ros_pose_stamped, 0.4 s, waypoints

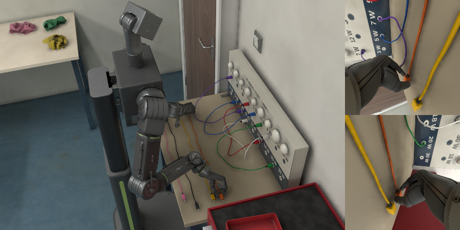R 315 -299 15, 0 -72 -70, 100 -1 1, 9, tips 13 24 105, 13 55 106, 5 37 62, -8 33 55, -18 33 50. L 318 280 17, 1 72 -70, -100 2 0, 9, tips 13 -24 105, 13 -54 105, 5 -37 63, -8 -34 56, -18 -33 51. Base. Camera -55 -1282 1440, 13 73 -67, 97 -23 -6
right_pose: {position: {x: 0.3149, y: -0.2992, z: 0.0148}, orientation: {x: 0.655, y: 0.647, z: -0.275, w: 0.276}}
right_gripper: {position: 0.0092}
right_thumb: {thumb_x: 0.0131, thumb_y: 0.0240, thumb_z: 0.1050}
right_index: {index_x: 0.0129, index_y: 0.0550, index_z: 0.1056}
right_middle: {middle_x: 0.0051, middle_y: 0.0366, middle_z: 0.0625}
right_ring: {ring_x: -0.0082, ring_y: 0.0333, ring_z: 0.0550}
right_little: {little_x: -0.0181, little_y: 0.0327, little_z: 0.0500}
left_pose: {position: {x: 0.3180, y: 0.2803, z: 0.0166}, orientation: {x: -0.643, y: 0.659, z: 0.275, w: 0.277}}
left_gripper: {position: 0.0086}
left_thumb: {thumb_x: 0.0130, thumb_y: -0.0243, thumb_z: 0.1047}
left_index: {index_x: 0.0128, index_y: -0.0541, index_z: 0.1055}
left_middle: {middle_x: 0.0055, middle_y: -0.0368, middle_z: 0.0628}
left_ring: {ring_x: -0.0082, ring_y: -0.0339, ring_z: 0.0559}
left_little: {little_x: -0.0180, little_y: -0.0327, little_z: 0.0506}
base: {forward: 0.0000, left: 0.0000, turn_left: 0.000}

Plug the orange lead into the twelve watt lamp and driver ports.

right_pose: {position: {x: 0.3150, y: -0.2994, z: 0.0110}, orientation: {x: 0.655, y: 0.648, z: -0.274, w: 0.276}}
right_gripper: {position: 0.0049}
right_thumb: {thumb_x: 0.0128, thumb_y: 0.0281, thumb_z: 0.1050}
right_index: {index_x: 0.0129, index_y: 0.0510, index_z: 0.1056}
right_middle: {middle_x: 0.0050, middle_y: 0.0365, middle_z: 0.0619}
right_ring: {ring_x: -0.0083, ring_y: 0.0333, ring_z: 0.0551}
right_little: {little_x: -0.0176, little_y: 0.0334, little_z: 0.0492}
left_pose: {position: {x: 0.3183, y: 0.2803, z: 0.0123}, orientation: {x: -0.643, y: 0.659, z: 0.274, w: 0.278}}
left_gripper: {position: 0.0050}
left_thumb: {thumb_x: 0.0120, thumb_y: -0.0281, thumb_z: 0.1047}
left_index: {index_x: 0.0128, index_y: -0.0511, index_z: 0.1055}
left_middle: {middle_x: 0.0054, middle_y: -0.0368, middle_z: 0.0628}
left_ring: {ring_x: -0.0082, ring_y: -0.0340, ring_z: 0.0560}
left_little: {little_x: -0.0179, little_y: -0.0327, little_z: 0.0507}
base: {forward: 0.0002, left: 0.0000, turn_left: 0.000}
